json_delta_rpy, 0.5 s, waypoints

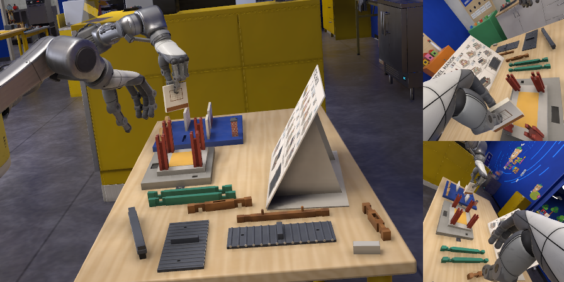R 556 -309 240, 16 23 -96, 55 79 28, 40, tips 14 23 134, 25 79 135, 6 79 136, -11 80 131. L 630 156 212, 0 -2 -100, -61 79 -2, 0, tips 17 -41 134, 18 -58 135, 7 -49 68, -11 -46 60. Base. Camera 724 -1599 536, 0 96 -27, 99 -3 -11

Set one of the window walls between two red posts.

{"right": {"position": {"x": 0.0, "y": -0.4, "z": 0.0}, "thumb": {"thumb_x": 0.1, "thumb_y": 0.3, "thumb_z": 0.6}, "index": {"index_x": 0.0, "index_y": 0.2, "index_z": 0.0}, "middle": {"middle_x": 0.0, "middle_y": 0.5, "middle_z": 0.1}, "ring": {"ring_x": 0.0, "ring_y": 0.2, "ring_z": 0.0}}, "left": {"position": {"x": -0.5, "y": -149.1, "z": -9.2}, "rotation": {"roll": -1.0, "pitch": -0.9, "yaw": -35.4}, "thumb": {"thumb_x": 5.0, "thumb_y": -29.0, "thumb_z": -13.5}, "index": {"index_x": 4.6, "index_y": 27.3, "index_z": -14.3}, "middle": {"middle_x": 0.0, "middle_y": 0.5, "middle_z": 0.3}, "ring": {"ring_x": 0.0, "ring_y": 0.4, "ring_z": 0.4}}, "base": {"forward": -0.2, "left": -0.1, "turn_left": 0.0}}
